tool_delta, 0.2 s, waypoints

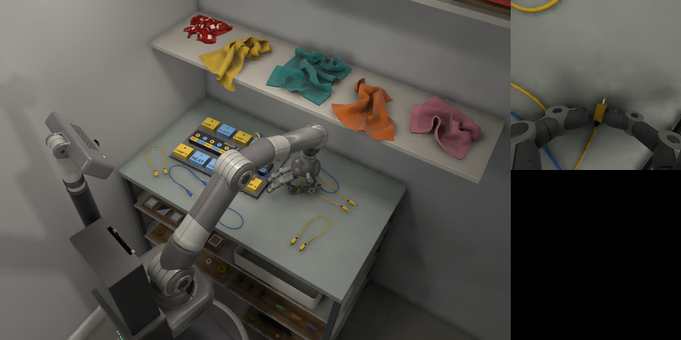R 183 1372 1130, -12 99 -10, -99 -11 3, 20, tips 0 -22 158, 30 125 157, 0 20 160, -30 125 157. Base. Camera 1381, 0 74 67, 100 0 0

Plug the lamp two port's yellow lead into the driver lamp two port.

R501490500499499499499t500501499i500500500m500500500r500499500 B500500500
